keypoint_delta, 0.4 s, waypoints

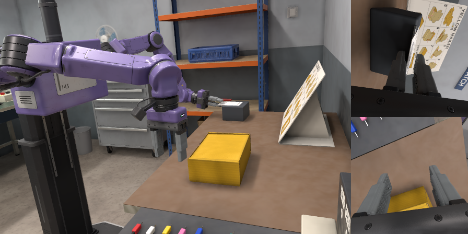R -41 296 706, 0 100 0, -83 0 55, 62. L 201 365 1491, 87 17 -46, 15 -99 -8, 16. Base. Camera 443, -3 27 96, 100 9 0

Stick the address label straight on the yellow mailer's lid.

R500500500 L500500500497516501502484499 B500500500
